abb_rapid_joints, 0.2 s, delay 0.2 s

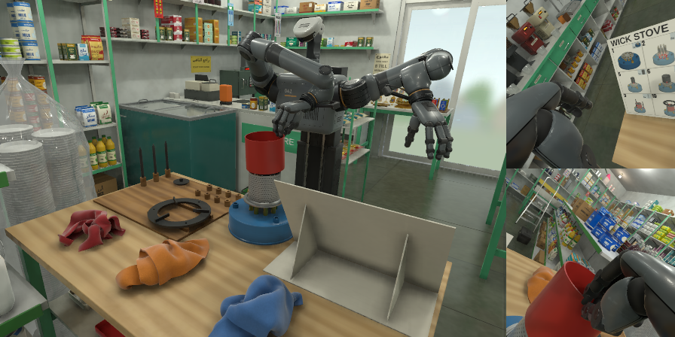R joints 126 17 -94 89 -109 99 -63, 493 117 333, 39 -19 -90, 83 -36 43, 0, tips 17 44 122, 24 56 124, 6 56 124, -14 43 56. L joints 71 139 -74 116 -91 59 -132, 399 521 333, 0 0 -100, -70 -71 0, 96, tips 17 13 122, 29 -106 123, 6 -107 125, -18 -107 121. Torso joints 683. Camera 1417 636 579, -78 -53 -33, -57 82 2
T_ROB_R: MoveAbsJ [126.3,16.8,-93.5,89.1,-109.4,98.9,-63.2], vmax, fine, tool0;
T_ROB_R: g_MoveTo 0.0;
T_ROB_R: Set_thumb [16.7,43.6,121.6];
T_ROB_R: Set_index [24.3,56.0,124.2];
T_ROB_R: Set_middle [5.6,55.8,123.7];
T_ROB_R: Set_ring [-13.6,42.9,56.1];
T_ROB_L: MoveAbsJ [70.8,138.6,-74.3,116.3,-91.3,59.1,-131.8], vmax, fine, tool0;
T_ROB_L: g_MoveTo 96.0;
T_ROB_L: Set_thumb [16.8,12.6,122.0];
T_ROB_L: Set_index [29.1,-106.0,123.5];
T_ROB_L: Set_middle [5.6,-106.9,124.6];
T_ROB_L: Set_ring [-18.0,-107.0,121.0];
Set_torso [682.6];

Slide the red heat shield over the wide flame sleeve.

T_ROB_R: MoveAbsJ [122.9,7.5,-99.3,86.6,-114.3,99.3,-55.6], vmax, fine, tool0;
T_ROB_R: g_MoveTo 0.5;
T_ROB_R: Set_thumb [22.4,72.7,105.6];
T_ROB_R: Set_index [22.3,35.2,113.5];
T_ROB_R: Set_middle [5.6,39.5,114.5];
T_ROB_R: Set_ring [-13.5,42.9,56.0];
T_ROB_L: MoveAbsJ [70.8,138.7,-74.2,116.5,-91.3,59.2,-131.6], vmax, fine, tool0;
